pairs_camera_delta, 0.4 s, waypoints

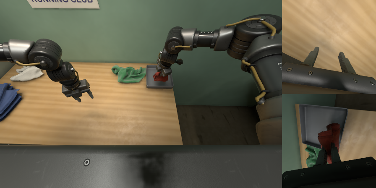R 136 -141 702, -1 24 97, 33 92 -22, 13. L -319 23 590, 1 54 84, 94 -30 18, 59. Base. Head 0 57. Camera 1517, 0 -54 -84

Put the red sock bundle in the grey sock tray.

R: position x=+13 y=-101 z=+99 rotation rx=+19.8 ry=+2.6 rz=+20.1 grip=-6 | L: position x=+0 y=+0 z=+0 | base forward=+0 left=+0 turn_left=+0.0
